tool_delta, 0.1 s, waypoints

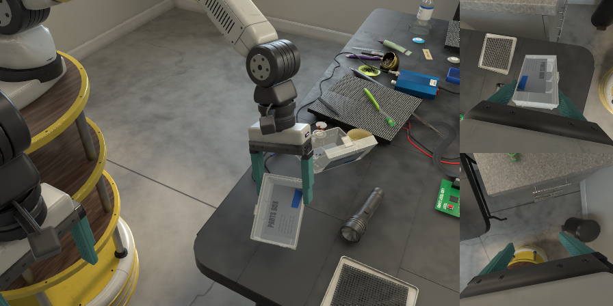R -234 485 284, 0 100 0, -50 0 -87, 110. L 107 595 560, 12 94 -32, -85 26 46, 90. Camera 701, 0 66 75, 100 0 0

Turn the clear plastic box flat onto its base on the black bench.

R500500500500500500500 L491505510503517492497
